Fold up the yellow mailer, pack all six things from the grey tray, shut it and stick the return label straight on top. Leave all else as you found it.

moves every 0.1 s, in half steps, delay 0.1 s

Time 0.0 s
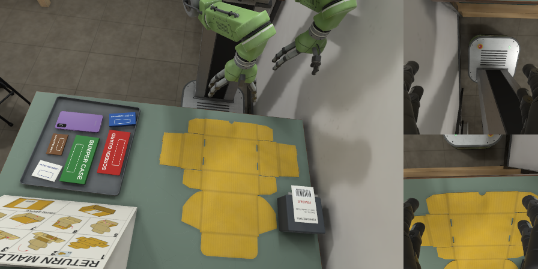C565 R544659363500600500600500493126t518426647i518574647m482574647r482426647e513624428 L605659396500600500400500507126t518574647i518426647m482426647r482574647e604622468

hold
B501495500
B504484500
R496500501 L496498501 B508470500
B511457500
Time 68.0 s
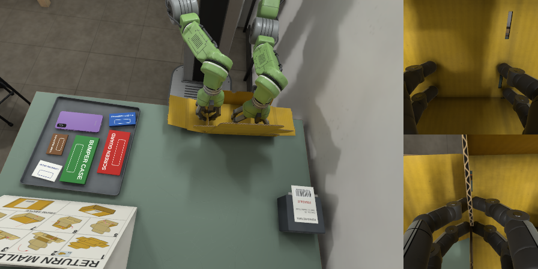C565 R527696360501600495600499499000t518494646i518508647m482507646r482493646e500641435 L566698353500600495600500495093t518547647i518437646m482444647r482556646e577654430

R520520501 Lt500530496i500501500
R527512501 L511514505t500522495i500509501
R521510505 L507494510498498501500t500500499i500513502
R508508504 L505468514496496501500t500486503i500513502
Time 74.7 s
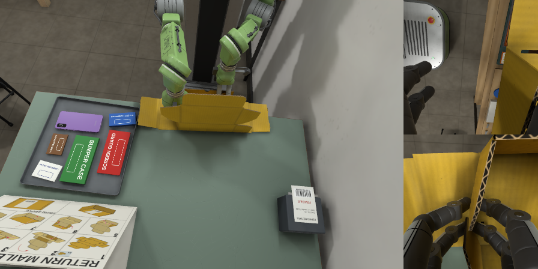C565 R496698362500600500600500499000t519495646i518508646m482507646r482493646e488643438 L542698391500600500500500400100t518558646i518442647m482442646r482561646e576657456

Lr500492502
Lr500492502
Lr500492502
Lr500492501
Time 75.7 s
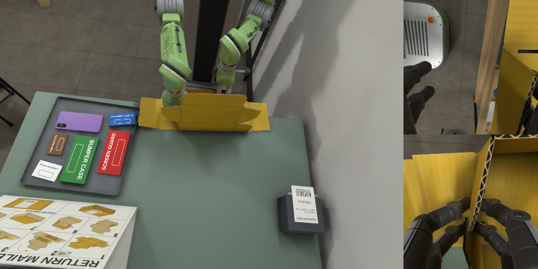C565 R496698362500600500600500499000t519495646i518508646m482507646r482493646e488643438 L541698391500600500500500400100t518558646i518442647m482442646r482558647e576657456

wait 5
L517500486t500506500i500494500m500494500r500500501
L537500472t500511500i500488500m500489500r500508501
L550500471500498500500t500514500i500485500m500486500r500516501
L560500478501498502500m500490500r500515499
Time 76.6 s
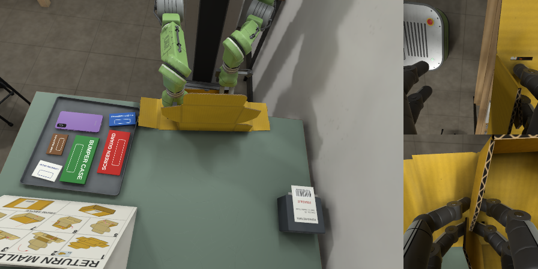C565 R496698362500600500600500499000t518495646i518508646m482507646r482493646e488643438 L547697388500600500500500400118t518567647i518433647m482433647r482563648e577657455

L574498481501500509500r500510498
L582494478500500517500r500504499
L581494469499500527500r500500499
L574496457500500532500r500498500
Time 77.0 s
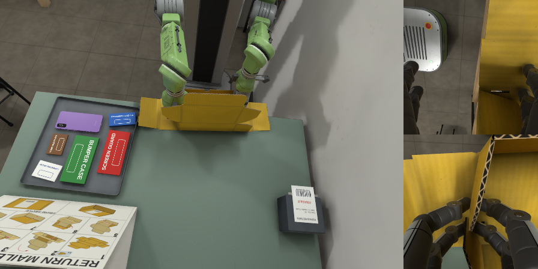C565 R496698362500600500600500499000t518495646i518508646m482507646r482493646e488643438 L560697384492600501500501400126t518574646i518426647m482426647r482576646e580657456

L562496441500500532500e523490453
Re499514503 L545496428499500530500e513488469
L525496420499500520500
L509498417
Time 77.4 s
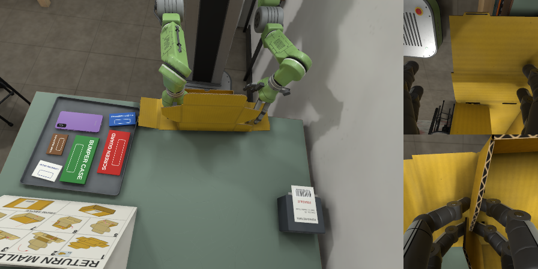C565 R496698362500600500600500499000t518495646i518508646m482507646r482493646e488643438 L573696373469595500500500400126t518574646i518426647m482426647r482574646e585655447

L496496416
L486498422
L463498453497498499500
L444500489
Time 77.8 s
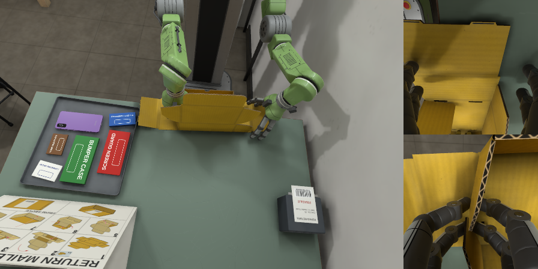C565 R496698362500600500600500499000t519495646i518508646m482507646r482492646e488643438 L574696355465594501500501400126t518574647i518426647m482426647r482573647e587650430

L455502533
L479502565
L493502575
L492502566501500497500
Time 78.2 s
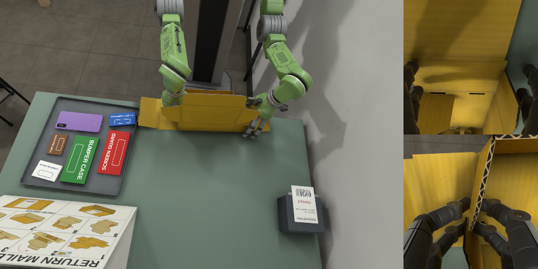C565 R496698362500600500600500499000t519495646i518508646m482507646r482492646e488643438 L566696360466594500501500400126t518574647i518426647m482426647r482574646e584653435

L479502555502500489500
L465504548501500480500r500499501
L454504539502502472500
L448506530502502467500
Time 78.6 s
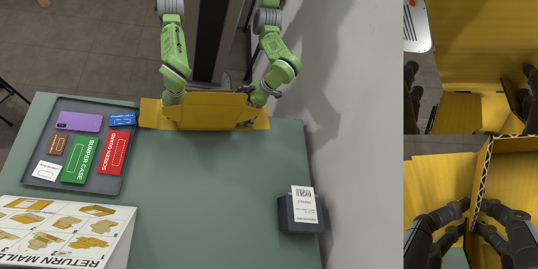C565 R496698362500600500600500499000t518495646i518508646m482507646r482493646e488643438 L562696372473596499501499400126t518574646i518426647m482426647r482577645e582656447

L442506518502502467500r500495502
L438504506500502471500r500495502
L439500488499502481500
L444500478500500490500
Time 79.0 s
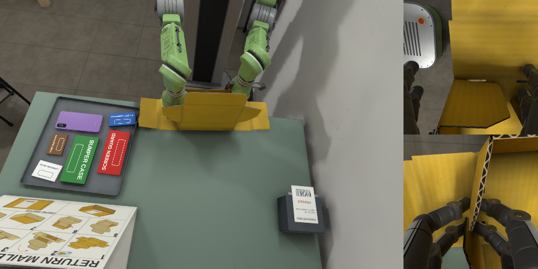C565 R496698362500600500600500499000t518495646i518508646m482507646r482493646e488643438 L552697376496600500501500400126t518574646i518426647m482426647r482573647e576654447

L450500469501500497500
L459500468
L474500479r500502499
hold
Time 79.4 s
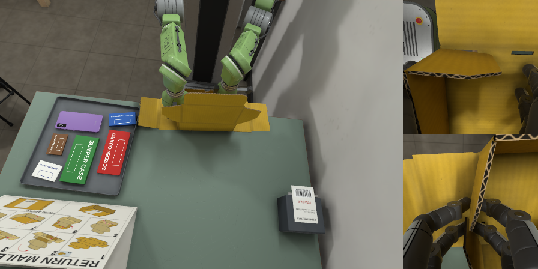C565 R496698362500600500600500499000t519495646i518508646m482507646r482492646e488643438 L541698370501600500500500400126t518574646i518425647m482426647r482571648e570652439

Li500501500r500503499
Lr500503499
Lm500502501r500503499
Lr500503499
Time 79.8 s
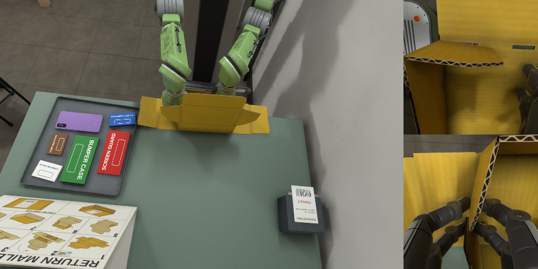C565 R496698362500600499600500499000t519495646i518508646m482507646r482492646e488643438 L540697369500600500500500400126t518574647i518426647m482425646r482572647e569652438

hold
Lr500503499
hold
Lr500502499
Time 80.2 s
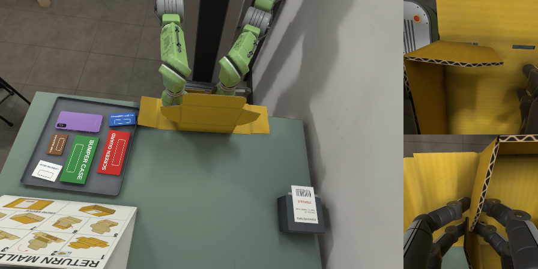C565 R496698362500600499600500499000t519495646i518508646m482507646r482492646e488643438 L540697369500600500500500400126t518574647i518426647m482425646r482574647e569652438

Lm500502501
hold
hold
hold
Lm500503500r500501499
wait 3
Lm500499500
hold
hold
Lm500500501
Lm500500501
Lm500500501
hold
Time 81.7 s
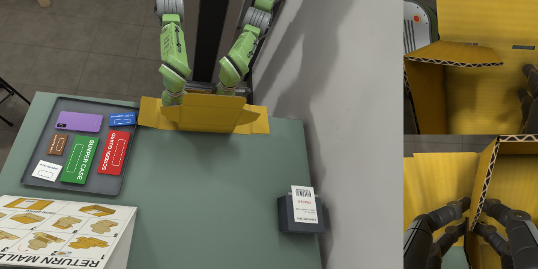C565 R496698362500600499600500499000t519495646i518508646m482507646r482492646e488643438 L540697369500600500500500400126t518574647i518426646m482425646r482574646e569652438

Lm500502501
hold
Lm500503501r500501500
L503500501
L516500509
L531502517m500502501
L545502523501500502500m500501500
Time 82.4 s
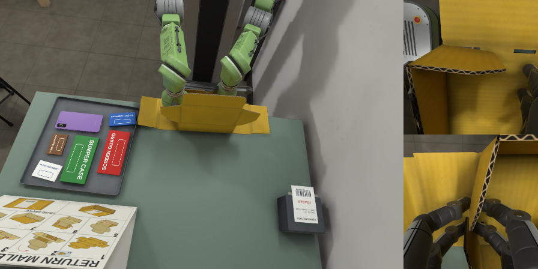C565 R496698362500600500600500499000t519495646i518509646m482507646r482492646e488643438 L543698371500600500500500400126t518574647i518426646m482427647r482574646e571653441

L553500522501500504500m500499499
L562496516497500507500
L566492508497500507500r500500501
L565490504495500503500r500499500
